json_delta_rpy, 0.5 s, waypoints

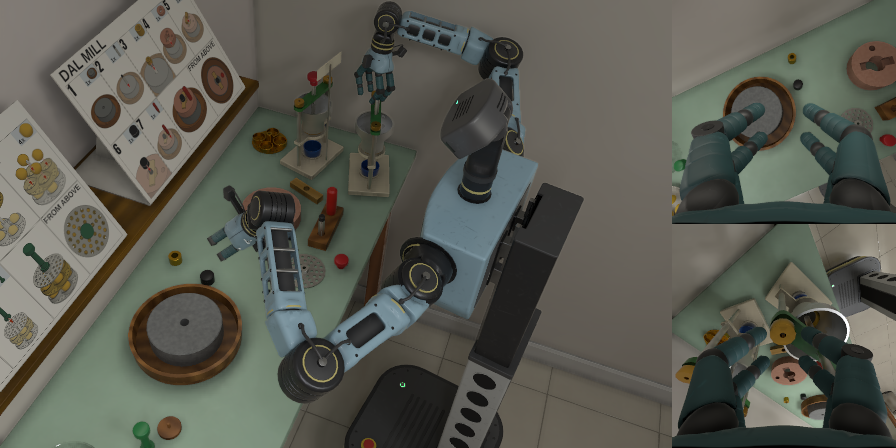R 476 -391 262, 4 15 -99, -92 40 2, 35, tips 19 -25 131, 19 26 131, -19 25 131, -19 -25 131. L 466 282 300, 55 -7 -83, -27 -96 -10, 39, tips 18 27 131, 19 -28 131, -19 -27 131, -19 27 131. Base. Camera -149 1011 1386, 31 -61 -73, -87 -49 4

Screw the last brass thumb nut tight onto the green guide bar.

{"right": {"position": {"x": -21.1, "y": -6.1, "z": -0.9}, "rotation": {"roll": 0.0, "pitch": -0.2, "yaw": 79.2}, "thumb": {"thumb_x": 0.0, "thumb_y": -0.5, "thumb_z": 0.0}, "index": {"index_x": 0.0, "index_y": -0.2, "index_z": 0.0}, "middle": {"middle_x": 0.0, "middle_y": 0.1, "middle_z": 0.1}, "ring": {"ring_x": 0.0, "ring_y": 0.3, "ring_z": -0.4}}, "left": {"position": {"x": 0.2, "y": 0.0, "z": 0.0}, "rotation": {"roll": 0.1, "pitch": 0.0, "yaw": 0.0}, "thumb": {"thumb_x": 0.0, "thumb_y": -0.1, "thumb_z": 0.0}, "index": {"index_x": 0.0, "index_y": -0.1, "index_z": 0.0}, "middle": {"middle_x": 0.0, "middle_y": 0.0, "middle_z": -0.1}, "ring": {"ring_x": 0.0, "ring_y": 0.2, "ring_z": 0.0}}}
